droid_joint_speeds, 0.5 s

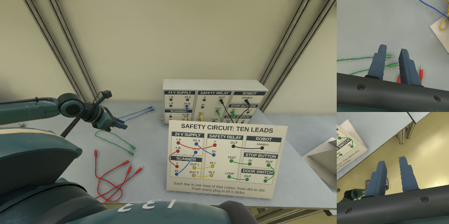R joints 97 102 -66 128 96 -92 27, 337 -417 361, 42 0 -91, 1 -100 1, 22. L joints 71 109 -89 130 86 -36 -4, 356 388 188, 54 -25 -80, -42 -91 0, 22. Torso joints 493. Base. Head 26 40. Camera 105 38 581, 69 34 -64, 44 -90 0

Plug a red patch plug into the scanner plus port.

[0.00, 0.00, 0.00, 0.00, 0.00, 0.01, 0.00, 0.80, -0.22, 0.10, -0.71, 0.03, -0.26, 0.69, -0.47, 0.80, 0.002, 0.000, 0.000, 0.000, 0.00, 0.00]
